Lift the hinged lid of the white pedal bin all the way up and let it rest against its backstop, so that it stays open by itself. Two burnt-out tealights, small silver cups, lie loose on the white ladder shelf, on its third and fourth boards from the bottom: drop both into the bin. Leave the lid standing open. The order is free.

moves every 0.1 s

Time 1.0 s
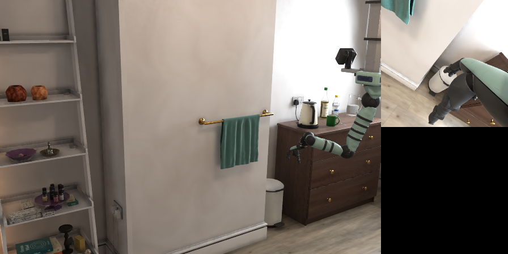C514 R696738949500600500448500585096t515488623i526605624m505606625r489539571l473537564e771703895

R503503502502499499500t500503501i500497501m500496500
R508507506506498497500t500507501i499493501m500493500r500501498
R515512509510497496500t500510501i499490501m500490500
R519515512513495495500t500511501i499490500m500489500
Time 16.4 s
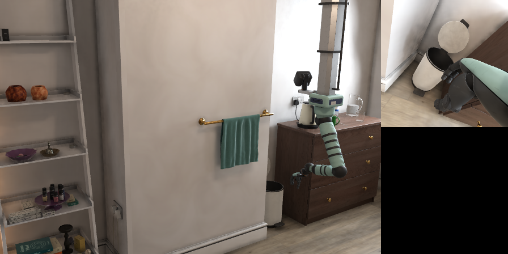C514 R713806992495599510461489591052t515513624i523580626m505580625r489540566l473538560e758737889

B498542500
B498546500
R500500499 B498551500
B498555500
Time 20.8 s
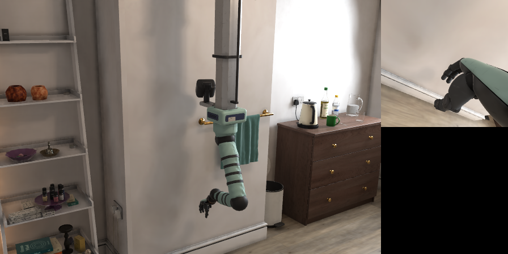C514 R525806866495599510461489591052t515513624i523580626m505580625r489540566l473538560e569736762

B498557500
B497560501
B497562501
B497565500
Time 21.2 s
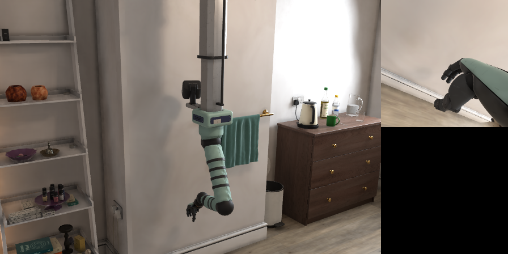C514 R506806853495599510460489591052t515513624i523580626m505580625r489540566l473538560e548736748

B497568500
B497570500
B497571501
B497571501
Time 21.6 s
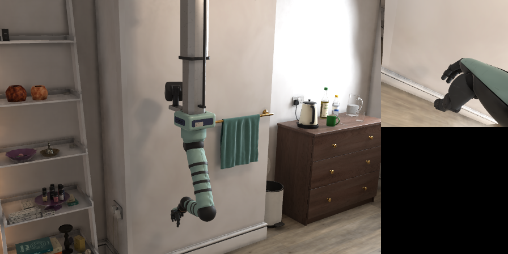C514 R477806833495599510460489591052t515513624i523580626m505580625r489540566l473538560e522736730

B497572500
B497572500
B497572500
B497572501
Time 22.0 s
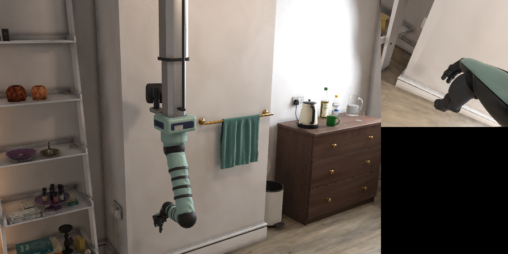C514 R450806815495599510460489591052t515513624i523580626m505580625r489540566l473538560e495736712

B497570501
B497568500
B498566500
B498564500
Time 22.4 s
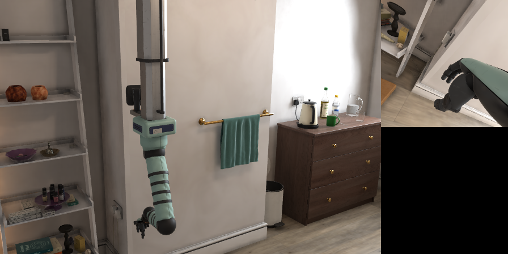C514 R425806798495599510460489591052t515513624i523580626m505580625r489540566l473538560e470736695

B497561500
B497558500
B498554501
B498550501
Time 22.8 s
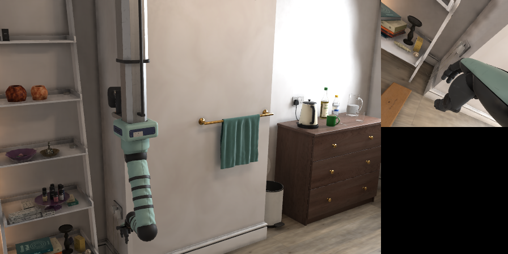C514 R403806783495599510460489591052t515513624i523580626m505580625r489540566l473538560e449736681

B498546500
B498541500
B498536500
B499531500
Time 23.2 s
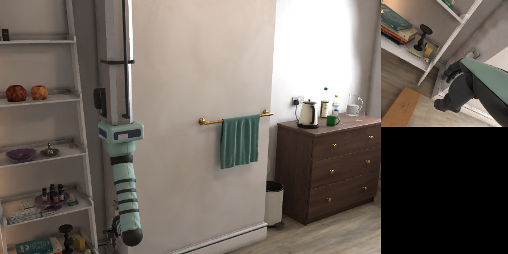C514 R388806773495599510460489591052t515513624i523580626m505580625r489540566l473538560e433736670

B499527500
B499521500
B499516500
B500510500
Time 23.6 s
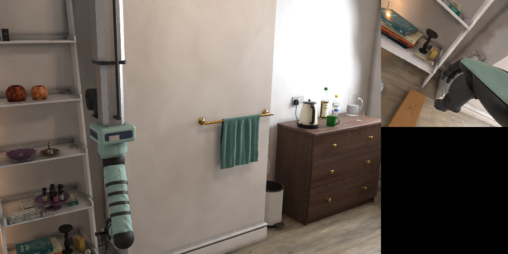C514 R380806767495599510460489591052t515513624i523580626m505580625r489540566l473538560e425736664

hold
hold
hold
hold
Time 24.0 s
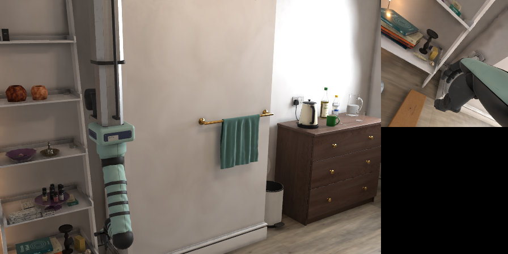C514 R379806767495599510460489591052t515513624i523580626m505580625r489540566l473538560e425736664

hold
hold
hold
R492489504500496499500
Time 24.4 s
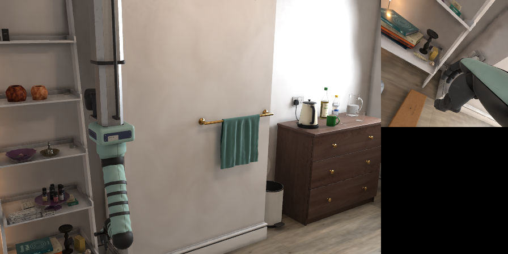C514 R379806767495599510460489591052t515513624i523580626m505580625r489540566l473538560e424736664

R483477509500492497500
R476467514500490496500
R471461515500488496500
R468458513500487497500
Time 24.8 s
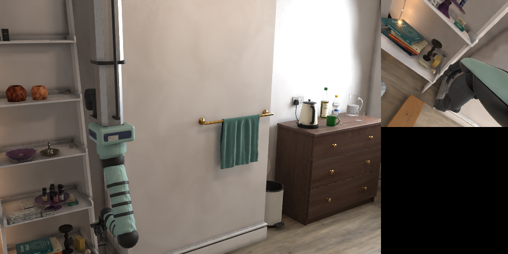C514 R370792772499600510446491584052t515513624i523580626m505580625r489540566l473538560e429741675

R467457511500488497500
R469457510501489497500
R470457511502489497500
R469456510502489498500
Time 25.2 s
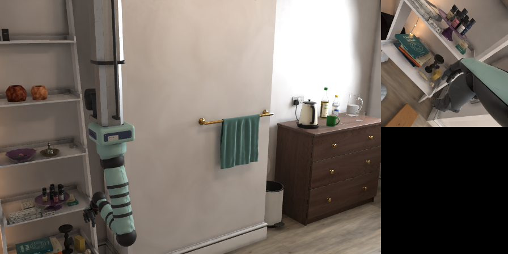C514 R358776776502599511434493574052t515513624i523580626m505580625r489540566l473538560e423748690

R469455509503490498500
R470456509503491499500
R471456509503491499500
R472455509504491499500
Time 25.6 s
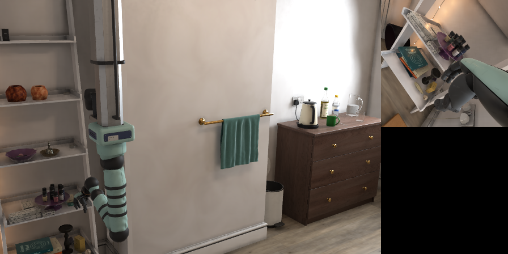C514 R343753781502599517422491562052t515513624i523580626m505580625r489540566l473538560e410752709

R473454509505492500500
R475454509505493501500
R477454509505494501500
R478452510506495502500
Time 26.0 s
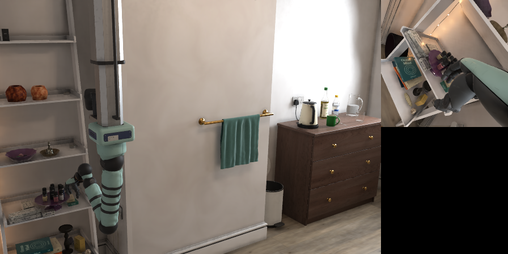C514 R332733786499597525416486552052t515513624i523580626m505580625r489540566l473538560e393751726

R480451511506495503500
R484451512507496504500
R486451513508498504500
R489451513509499505500
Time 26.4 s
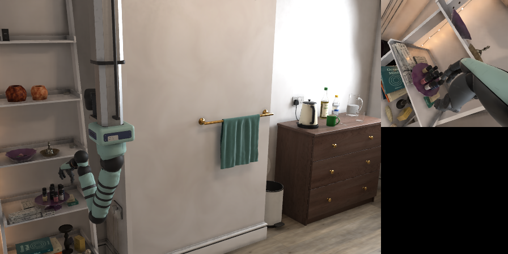C514 R324711791493593535414476545052t515513624i523580626m505580625r489540566l473538560e377743742

R490451515509499506500
R493452518509500506500
R494453521509501505500
R495455525508501504500
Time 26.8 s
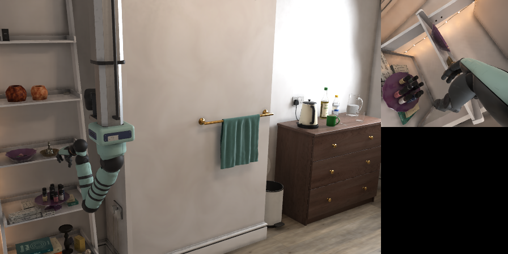C514 R320689800485586548416463540052t515513624i523580626m505580625r489540566l473538560e366733754

R495457529507502503500
R495463536505503500500
R494469542502504497500
R493477547498504494500
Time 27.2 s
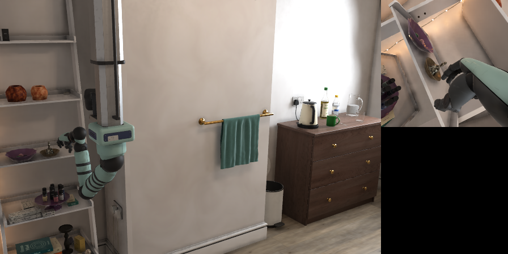C514 R318672815487583554418461541052t515513624i523580626m505580625r489540566l473538560e359719768

R493485550495504491500
R495492550493503490500
R498496547491503490500
R500500544490503490500
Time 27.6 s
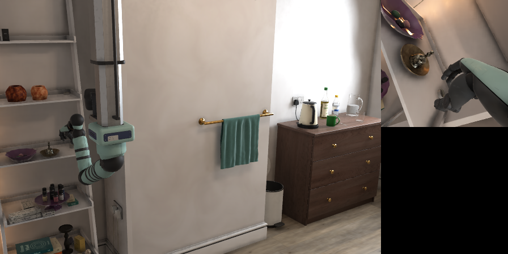C514 R316668837503589545416478549052t515513624i523580626m505580625r489540566l473538560e357703780

R501502540490503491500
R502503532492503493500
R503503522494502495500
R502503511497501497500
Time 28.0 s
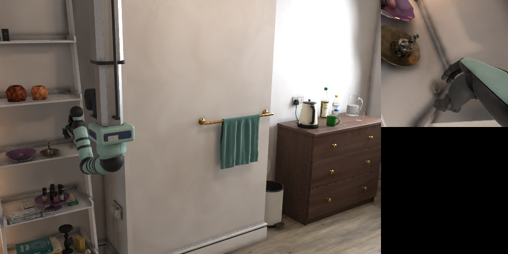C514 R317669851515594532416495554052t515513624i523580626m505580625r489540566l473538560e358691788

hold
hold
R500500500
hold
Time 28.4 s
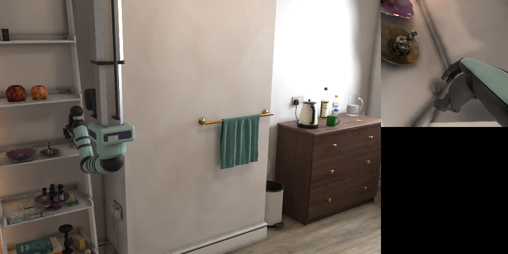C514 R317669851516594532416496554052t515513624i523580626m505580625r489540566l473538560e358691788

R498502505499501501500
R494507512497504502500
R491513520496507503500
R489519526494508504500
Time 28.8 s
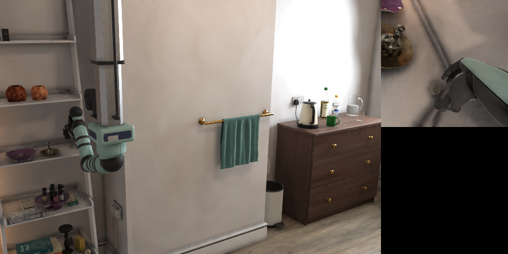C514 R314673858515596526421496561052t515513624i523580626m505580625r489540566l473538560e358689789

R491522523495507504500
R495521514497505503500
R498520505499503502500
R500517501
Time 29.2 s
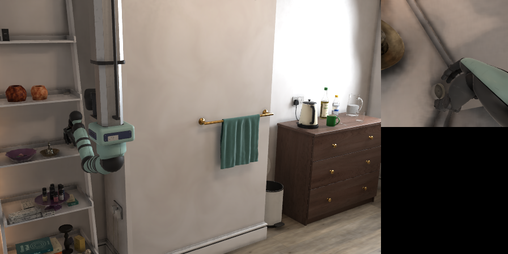C514 R312682863513597520425496566052t515513624i523580626m505580625r489540566l473538560e359690789

R501513500
hold
hold
Rt500503500i500498500m500498500
Rt500506500i499494500m500495500
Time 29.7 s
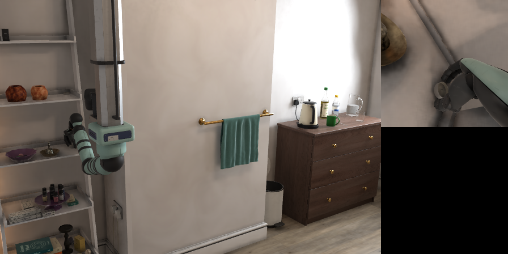C514 R312684863513597521425496566052t515513624i523580626m505580625r489540566l473538560e360693788

Rt500509500i499491500m500492500
Rt501511500i499490500m500490500
Rt501506500i499494500m500495500
Rt501504500i500496500m500495500
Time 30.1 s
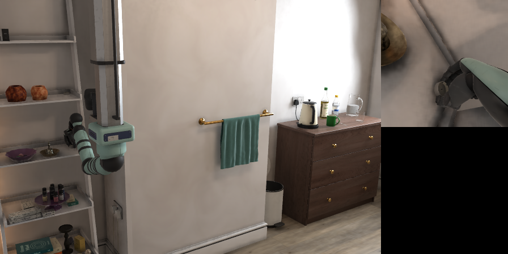C514 R312684863513597521425496566034t515522625i523570626m505570625r489540566l473538560e360693788

Rt501502499i500497499m500499499
Rt501507499i500495499m500498499r500500498l500500498
Rt501512497i499493498m500496498r500500497
Rl500500497
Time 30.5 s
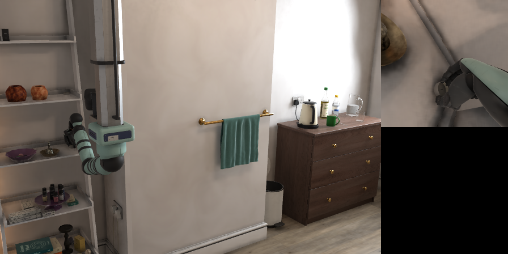C514 R312684863513597521425496566033t515522624i522569626m505570625r489540565l473538559e360693788

R499499500t501512497i499492498m500495499r500500497
R499488500t501511498r500500497l500500498
R499477497501499500500l500500498
R498472486504497501500r500500497l500500498
